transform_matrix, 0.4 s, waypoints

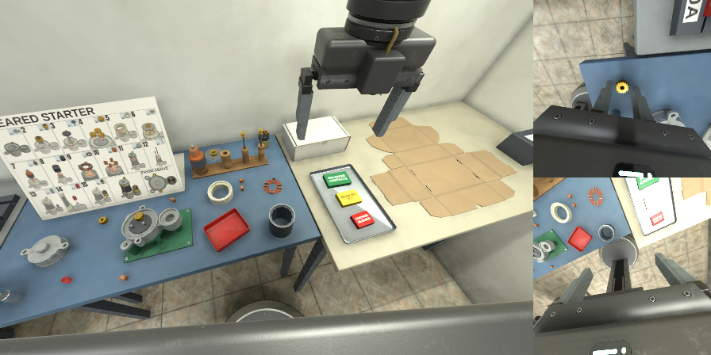R 364 -131 376, 0 0 -100, 0 -100 0, 110. L 242 659 23, 0 0 -100, 99 -11 0, 32. Base. Camera 126 -4 563, 62 -4 -78, -6 -100 0
right matrix: 1.000 0.001 0.000 0.364 0.001 -1.000 0.001 -0.131 0.000 -0.001 -1.000 0.376; gripper: 0.110
left matrix: 0.108 0.994 0.002 0.242 0.994 -0.108 -0.001 0.659 -0.001 0.002 -1.000 0.023; gripper: 0.032
base: 0.000 0.000 0.000

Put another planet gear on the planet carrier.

left matrix: 0.107 0.994 0.002 0.242 0.994 -0.107 -0.001 0.659 0.000 0.002 -1.000 0.014
